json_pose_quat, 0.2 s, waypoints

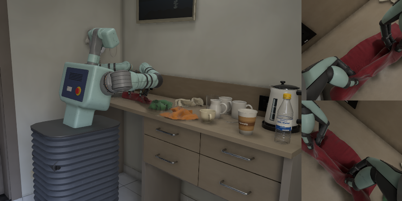R 558 104 884, -49 17 -85, 87 0 -50, 0, tips 14 34 103, 20 44 105, 4 43 104. L 567 236 880, -49 -17 -85, -87 1 50, 0, tips 11 -32 105, 18 -42 105, 3 -46 105. Base. Camera -797 -1386 1259, 68 70 -20, 72 -70 2
{"right": {"position": [0.558, 0.104, 0.884], "rotation": [0.241, -0.697, -0.664, 0.123], "gripper": 0.000, "thumb": [0.014, 0.034, 0.103], "index": [0.020, 0.044, 0.105], "middle": [0.004, 0.043, 0.104]}, "left": {"position": [0.567, 0.236, 0.880], "rotation": [0.242, 0.693, -0.668, -0.123], "gripper": 0.000, "thumb": [0.011, -0.032, 0.105], "index": [0.018, -0.042, 0.105], "middle": [0.003, -0.046, 0.105]}, "base": [0.000, 0.000, 0.000]}

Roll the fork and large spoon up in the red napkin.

{"right": {"position": [0.572, 0.105, 0.877], "rotation": [0.304, -0.684, -0.636, 0.185], "thumb": [0.015, 0.050, 0.096], "index": [0.017, 0.033, 0.100], "middle": [0.004, 0.037, 0.102]}, "left": {"position": [0.581, 0.236, 0.871], "rotation": [0.298, 0.681, -0.642, -0.188], "thumb": [0.013, -0.046, 0.101], "index": [0.017, -0.033, 0.102], "middle": [0.003, -0.043, 0.103]}}
